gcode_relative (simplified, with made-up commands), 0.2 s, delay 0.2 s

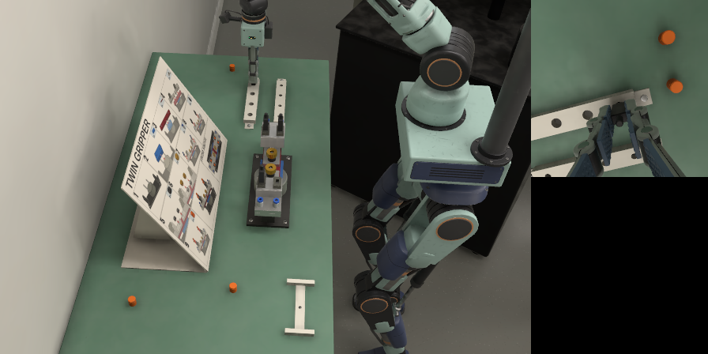R 479 -278 51, 0 0 -100, 1 -100 0, 17. Base. Camera 360 1154 1144, 4 -69 -73, -100 -7 1

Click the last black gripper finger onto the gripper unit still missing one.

G91 G1 X-0.5 Y0.9 Z10.0 A0.0 B0.0 C0.0 S8.9
